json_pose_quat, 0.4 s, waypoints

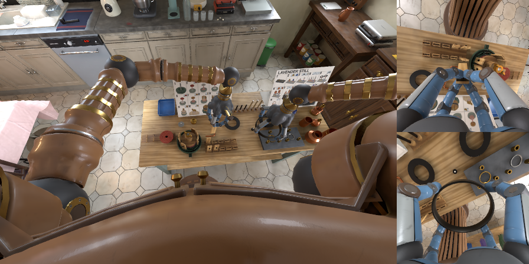R 421 -464 1022, 0 0 -100, -96 -27 0, 140, tips 0 -79 179, 79 0 179, 0 80 179, -80 0 179. L 464 -150 1044, -26 15 -95, -76 58 30, 6, tips 0 12 177, 11 2 176, -2 -13 177, -13 -3 177. Base. Camera 97 -12 1743, 42 -4 -91, -11 -99 0
{"right": {"position": [0.421, -0.464, 1.022], "rotation": [0.000, 0.797, -0.605, 0.000], "gripper": 0.140, "thumb": [0.000, -0.079, 0.179], "index": [0.079, 0.000, 0.179], "middle": [0.000, 0.080, 0.179], "ring": [-0.080, 0.000, 0.179]}, "left": {"position": [0.464, -0.150, 1.044], "rotation": [0.084, 0.442, -0.884, -0.127], "gripper": 0.006, "thumb": [0.000, 0.012, 0.177], "index": [0.011, 0.002, 0.176], "middle": [-0.002, -0.013, 0.177], "ring": [-0.013, -0.003, 0.177]}, "base": [0.000, 0.000, 0.000]}

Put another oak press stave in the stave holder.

{"right": {"gripper": 0.125, "thumb": [-0.001, -0.062, 0.178], "index": [0.046, 0.005, 0.174], "middle": [-0.001, 0.044, 0.175], "ring": [-0.042, 0.004, 0.174]}, "left": {"position": [0.460, -0.173, 0.955], "rotation": [0.107, 0.396, -0.901, -0.142], "gripper": 0.000, "thumb": [-0.002, -0.014, 0.158], "index": [-0.020, -0.013, 0.152], "middle": [0.007, 0.023, 0.149], "ring": [0.023, 0.015, 0.147]}}
